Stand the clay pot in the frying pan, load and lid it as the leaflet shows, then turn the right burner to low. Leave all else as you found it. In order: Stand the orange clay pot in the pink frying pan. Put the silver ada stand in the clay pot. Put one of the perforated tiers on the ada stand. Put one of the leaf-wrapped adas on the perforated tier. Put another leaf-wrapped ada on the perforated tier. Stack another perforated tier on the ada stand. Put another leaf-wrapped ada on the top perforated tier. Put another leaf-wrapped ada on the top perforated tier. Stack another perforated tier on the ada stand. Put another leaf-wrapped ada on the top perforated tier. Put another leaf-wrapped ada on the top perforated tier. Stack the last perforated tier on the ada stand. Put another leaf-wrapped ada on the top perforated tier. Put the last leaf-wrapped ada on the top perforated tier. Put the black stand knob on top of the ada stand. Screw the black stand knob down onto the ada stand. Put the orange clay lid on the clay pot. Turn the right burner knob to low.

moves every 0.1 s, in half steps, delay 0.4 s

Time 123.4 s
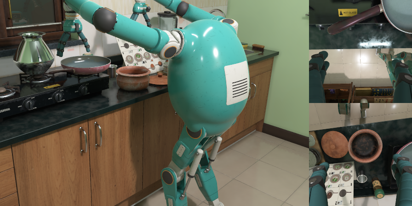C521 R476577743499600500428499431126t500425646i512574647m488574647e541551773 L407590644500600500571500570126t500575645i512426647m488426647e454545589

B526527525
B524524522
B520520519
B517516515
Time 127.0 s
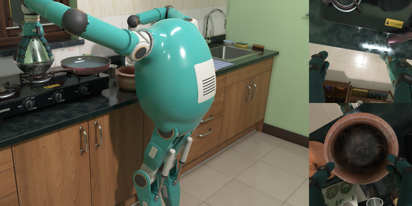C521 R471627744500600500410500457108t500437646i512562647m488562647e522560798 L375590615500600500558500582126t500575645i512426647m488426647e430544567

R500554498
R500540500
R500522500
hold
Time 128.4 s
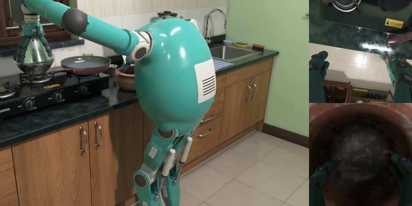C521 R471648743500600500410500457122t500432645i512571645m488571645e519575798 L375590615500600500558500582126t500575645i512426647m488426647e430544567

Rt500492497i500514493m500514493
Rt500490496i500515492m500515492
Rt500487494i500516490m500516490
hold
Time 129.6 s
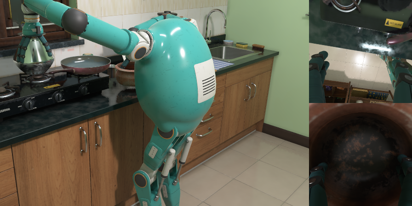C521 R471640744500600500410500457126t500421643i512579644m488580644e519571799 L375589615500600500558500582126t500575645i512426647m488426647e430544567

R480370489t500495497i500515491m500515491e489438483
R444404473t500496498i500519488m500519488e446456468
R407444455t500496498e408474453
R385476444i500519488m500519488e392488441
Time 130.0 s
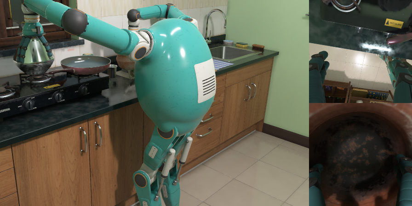C521 R471613744499600500410499457126t500415640i512578645m488578645e522557798 L375589615500600500558500582126t500575645i512426647m488426647e430544567

R379494443t500487492i500518488m500518487e394498434
R379500443t500480487i500516490m500518488e402502425
R381498443e410502417
R381498443e416502408
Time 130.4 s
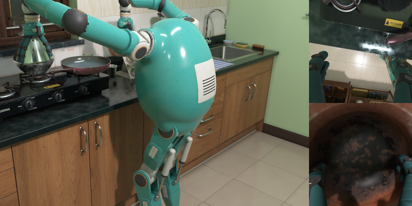C521 R456596737500600500410500457126t500421644i512583641m488584642e512547791 L375590615500600499558500582126t500575645i512426647m488426647e430545567

R381500443e423506401
R394506450499500504500e437510404
R414516461e451514415
R446534476e470522450
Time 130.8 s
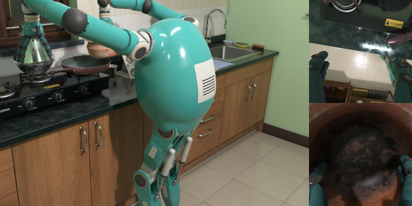C521 R431597725501600500410501457126t500421644i512584642m488584642e489548774 L375589615500600499558500582126t500575645i512426647m488426647e430544567

R474552488e485530484
R492554500e495530505
R500542502e500522508
R500530500e501514506
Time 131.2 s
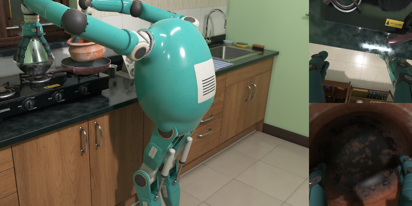C521 R410600715501600500410500457126t500421644i512584642m488584642e475550754 L375590615500600500558500582126t500575645i512426647m488426647e430544567

R500518498e499510504
R500506500e500504502
hold
hold
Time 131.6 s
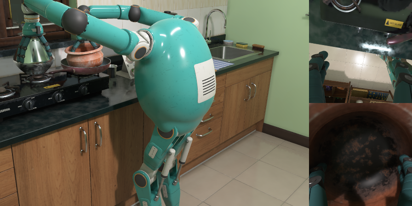C521 R408612714500600500410500457126t500421644i512584642m488584642e472557752 L375589615500600500558500582126t500575645i512426647m488426647e430544567

hold
R500496500500496500500t500510502i500481505m500481505
R500496498500494500500t500516502i500477505m500477505
R502496498500494498500
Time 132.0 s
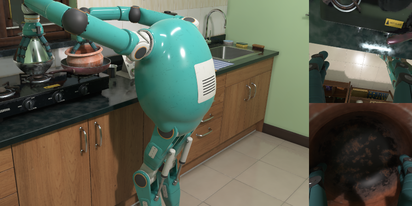C521 R408614714499600500410499457126t500421644i512584642m488584642e472558752 L375590615500600500558500582126t500575645i512426647m488426647e431544567

R500500498500494498500t500512501i500485501m500485501
R500476500500502500500t500506500i500487500m500488500
R500444502502510500500t500504500i500488500m500488500
R500420502t500503500i500488500m500488500
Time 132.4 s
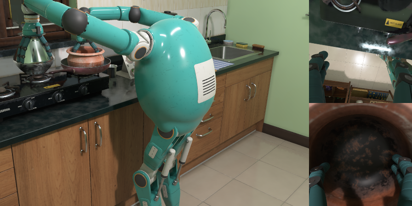C521 R408613714499600499411499455120t500431645i512567646m488568646e472558753 L375590615500600500558500582126t500575645i512426647m488426647e430544567

R505418503t500504500i500487500m500488500e508452490
R531438525t500506500i500487500m500488500e524460530
R558462554500502500500t500509500i500488500m500488500e543476573
R580482575t500511500i500488500m500488500e560488599
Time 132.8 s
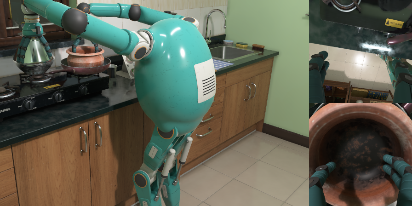C521 R408605714499600500410499457096t500440646i512552646m488553647e473555752 L375590615500600500558500582126t500575645i512426647m488426647e430544567

R590494583498502498500t500511500i500488500m500488500e571494604
R596500587498504498500t500511500i500488500m500488500
R596500587500504498500t500510500i500488500m500488500
R596502587t500511500i500488500m500488500
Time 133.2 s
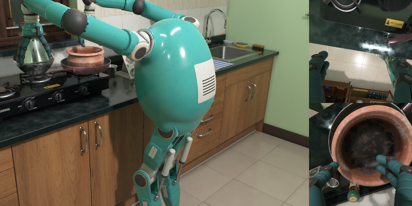C521 R416594722498600500409499458075t500447646i512538646m488539647e478547758 L375590615500600500558500582126t500575645i512426647m488426647e430544567

R596508587501502496500t500512500i500490500m500489500
R594516586t500512500i500495500m500495500e605506564
R592524586498502498500t500513500i500496500m500495500
R592530584498504498500t500513500i500498500
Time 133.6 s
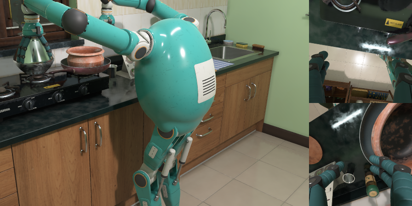C521 R437594740499600500409499460048t500460646i512524647m488526647e495547780 L375590615500600500558500582126t500575645i512426647m488426647e430544567

R592534584t500505499i500496499m500495499
R593534582500502498500t500515494i500488495m500487495
R593534582500502500500t500503499i500499500m500499500
R593536580500502500500t500511497i500494498m500494498e623498500
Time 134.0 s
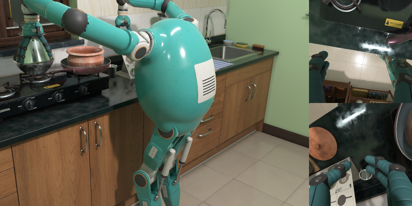C521 R457598759500600500408500461026t500474646i512517647m488518647e518549794 L375590615500600500558500582126t500575645i512426647m488426647e430544567

R596536576500504498500t500497503i500506503m500507503
R599534569t500498502
R605534562500502500500
R611534555500502500500
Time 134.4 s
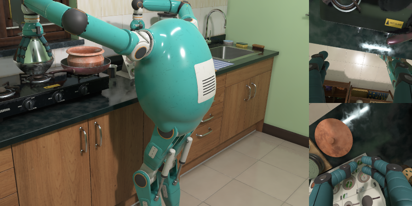C521 R478605777500600500407500463009t500485643i512511645m488510645e544553801 L375590615500600500558500582126t500575645i512426647m488426647e430544567

R614534548m500501500
R616534540500502500500i500501500
R617532534500504500500
R618532530
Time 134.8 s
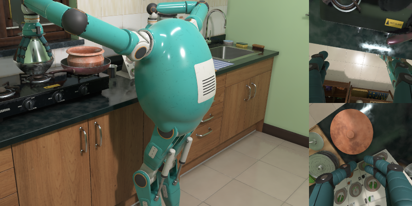C521 R500613791500600500406500465015t500484645i512515647m488516647e571551796 L375590615500600500558500582126t500575645i512426647m488426647e430544567

R619532526500502498500e568476425
R614532523e556482430
R602532520500502500500e542484440
R571536514e522490466
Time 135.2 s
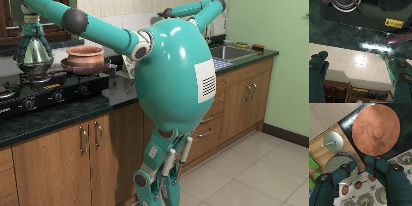C521 R525620800500600500406500467016t500483645i512516647m488516647e593545782 L375590615500600500558500582126t500575645i512426647m488426647e430544567

R537540508
R513528505
hold
hold
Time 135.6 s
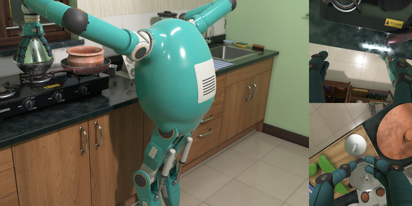C521 R549628804500600500405500468016t500483645i512516647m488516647e605541767 L375590615500600500558500582126t500575645i512426647m488426647e431544567

hold
R501514494
R504532491502500500500
R504540493
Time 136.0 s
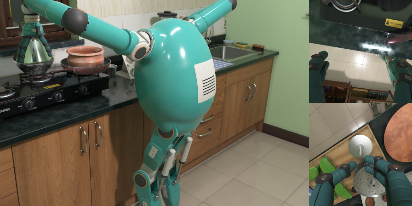C521 R552632805500600500405500468016t500483645i512516647m488516647e606540767 L375590615500600500558500582126t500575645i512426647m488426647e431544567

R501538496
R498536498
R500532500
R500520500
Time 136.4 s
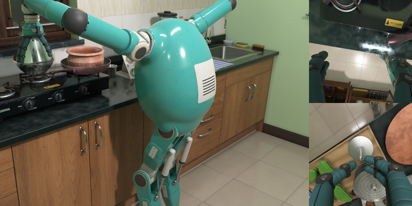C521 R552637804500600501405500468016t500483645i512516647m488516647e605540767 L375590615500600500558500582126t500575645i512426647m488426647e431544567

hold
hold
hold
R500500502
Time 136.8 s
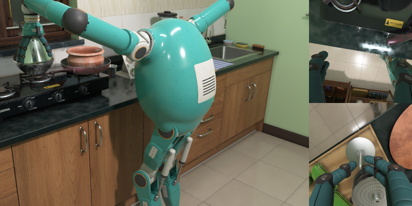C521 R552644804500600501405500468016t500483645i512516647m488516647e603541771 L375590615500600500558500582126t500575645i512426647m488426647e431544567

hold
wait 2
Rt500504500i500494498
hold
Rt500504500
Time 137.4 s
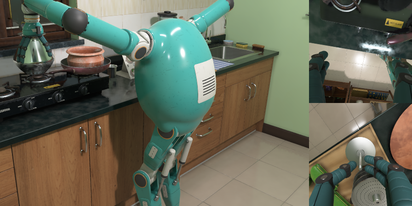C521 R552644804500600501405500468016t500483645i512516647m488516647e603542771 L375590615500600500558500582126t500575645i512426647m488426647e431544567

Rt500505500i500495499
Rt500505499i500496499
Rt500506499i500496499
Rt500505499i500495499
Rt500506498
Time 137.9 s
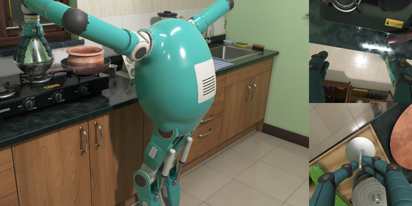C521 R552644804500600501405500468009t500487645i512511645m488516647e603542771 L375590615500600500558500582126t500575645i512426647m488426647e431544567

Rt500507498i500495498
Rt500507497i500494498
Rt500508497
Rt500507496
Rt500507496
hold
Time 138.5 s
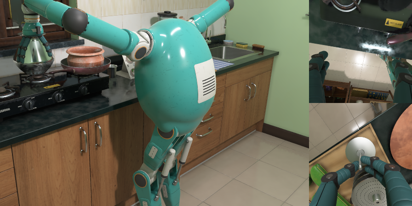C521 R552644804500600501405500468003t500493645i512508645m488516647e603542771 L375590615500600500558500582126t500575645i512426647m488426647e431544567

hold
hold
hold
hold
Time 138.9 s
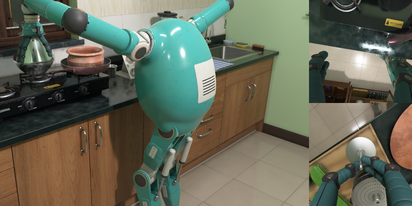C521 R552644804500600501405500468001t500494644i512509646m488516647e603542771 L375590615500600500558500582126t500575645i512426647m488426647e431544567

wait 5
R500494500
R500486500498500500500
R503470497
R505452495
R508430492e528490457
R506414493e529492453
R497406495e523494462 Le498506500
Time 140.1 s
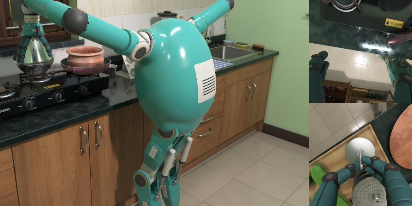C521 R552643804500600500405500468001t500494644i512509646m488516647e603541771 L375590615500600500558500582126t500575645i512426647m488426647e431544567

R482408496
R446424492
R410442488
R388456486
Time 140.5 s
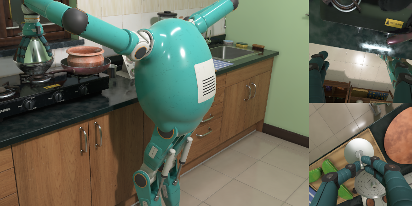C521 R553629802500600500405500468001t500495644i512509646m488516647e608539762 L375590615500600500558500582126t500575645i512426647m488426647e431544567

R381462484
R380464480
R380464476
R382462470
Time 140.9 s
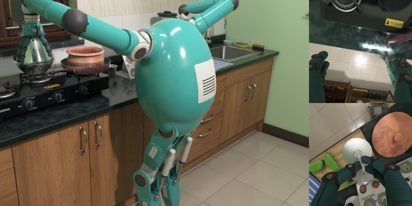C521 R542612800500600500405500468001t500495644i512509646m488516647e606540765 L375590615500600500558500582126t500575645i512426647m488426647e430545567

R383462464
R385462454e378526559
R389460447e378512545
R395458438
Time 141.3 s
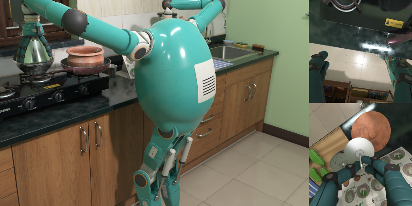C521 R517604796500600500405500468001t500495644i512509646m488516647e590545785 L375590615500600500558500582126t500575645i512426647m488426647e430545567

R400460433
R404460426
R407460422
R409460419e385466475
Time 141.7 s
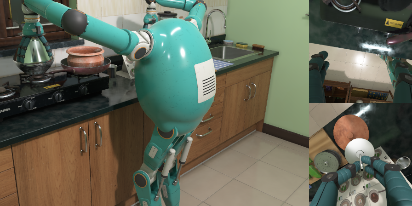C521 R492596787500600500405500468001t500495644i512509646m488516647e564551798 L375589615500600500558500582126t500575645i512426647m488426647e430545567

R409460419e392456462
R409462419e394460452
R407468418e400456441
R406478416e404462434
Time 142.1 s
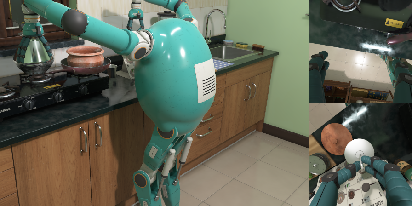C521 R470587771500600499405500468001t500495644i512509646m488516647e536550799 L375590615500600499558500582126t500575645i512426647m488426647e430545567

R406486416502500502500e405476428
R406494416e407488422
R404498415e410494415
R404500415e416500406
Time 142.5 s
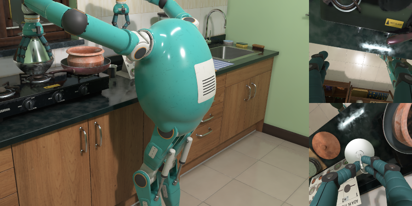C521 R450580753501600499405500468001t500495644i512509646m488516647e512541789 L375590615500600499558500582126t500575645i512426647m488426647e430545567

R406502416e421504395
R415512422e433508395
R426532435e444520408
R450554458e463532447
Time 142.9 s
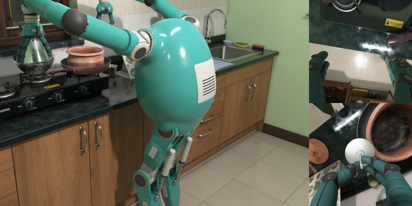C521 R430578735500600500405500468001t500495644i512509646m488516647e492537771 L375590615500600499558500582126t500575645i512426647m488426647e430545567

R474572480e480538487
R491584496e490542516
R498586500e495542523
R500574500e498536520
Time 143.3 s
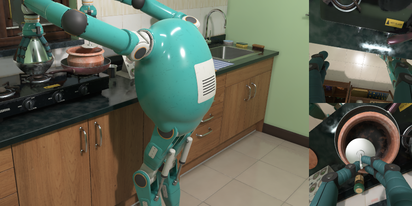C521 R411581718501600500405501468001t500495644i512509646m488516647e476540749 L375590615500600500558500582126t500575645i512426647m488426647e430545567

R500554500e499526514
R500530500
hold
hold
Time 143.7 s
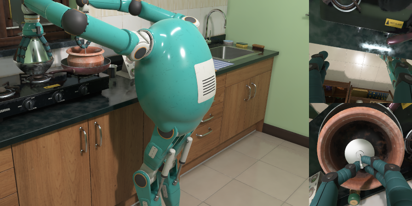C521 R407598715500600500405500468001t500495644i512509646m488516647e473549749 L375590615500600500558500582126t500575645i512426647m488426647e430545567

hold
R502506500
R502514502
R502518502
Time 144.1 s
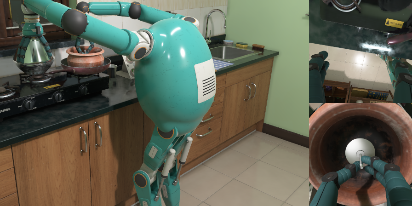C521 R407606715500600500405500468001t500495644i512509646m488516647e473552751 L375590615500600500558500582126t500575645i512426647m488426647e430545567

R502516502
hold
hold
hold
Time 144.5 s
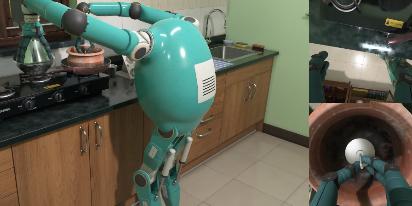C521 R408608715500600500405500468001t500495644i512509646m488516647e473553752 L375590615500600500558500582126t500575645i512426647m488426647e430545567

R500500500500498500500t500499500i500497499
R500500500500494500500t500501500i500499500
R500498500500492500500t500499500i500502500m500502500
R500496500t500498500i500503500m500503500
